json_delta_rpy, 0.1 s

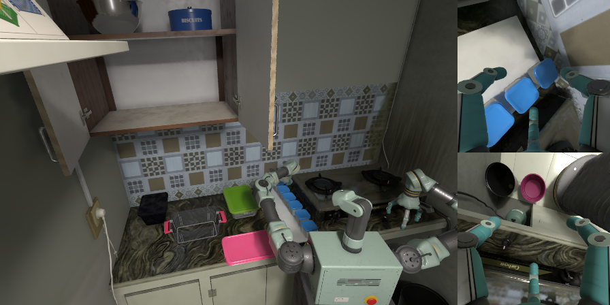R 326 -401 1013, 0 0 -100, 0 100 0, 118, tips 0 -67 147, 58 34 146, -58 34 146. L 732 151 987, 59 19 -79, 75 23 62, 99, tips 0 57 147, 50 -29 146, -50 -29 147. Base. Camera -636 398 1864, 90 6 -43, 4 -100 -4

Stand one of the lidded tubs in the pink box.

{"left": {"position": {"x": 3.1, "y": -5.2, "z": -0.2}}}
